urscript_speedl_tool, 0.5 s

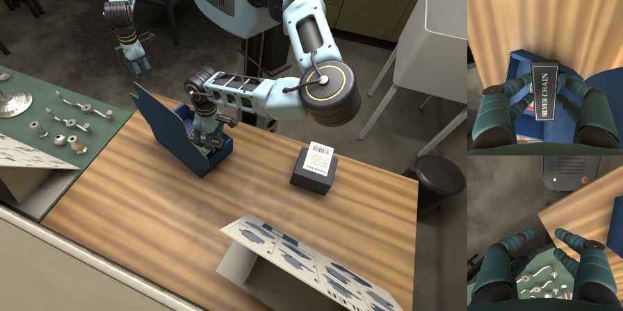R -347 647 789, 0 100 0, 62 0 -78, 28, tips 19 -22 131, 19 22 131, -19 22 131, -19 -22 131. L -70 650 479, 1 100 -1, -38 0 -93, 34, tips 19 25 130, 19 -25 130, -19 -25 131, -19 25 131. Base. Camera 776, 0 84 54, 100 0 0

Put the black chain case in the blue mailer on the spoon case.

speedl(in_tool([0.000, -0.001, 0.000, 0.00, 0.00, 0.00]), a=5) # right
rq_move(190) # right
set_thumb([0.000, 0.000, 0.000]) # right
set_index([0.000, 0.000, 0.000]) # right
set_middle([0.000, 0.000, 0.000]) # right
set_ring([0.000, 0.000, 0.000]) # right
speedl(in_tool([-0.178, -0.045, 0.052, -0.01, -0.01, 0.55]), a=5) # left
rq_move(212) # left
set_thumb([0.000, 0.000, 0.000]) # left
set_index([0.000, 0.000, 0.000]) # left
set_middle([0.000, 0.000, 0.000]) # left
set_ring([0.000, 0.000, 0.000]) # left
set_base([0.000, 0.000, 0.000])
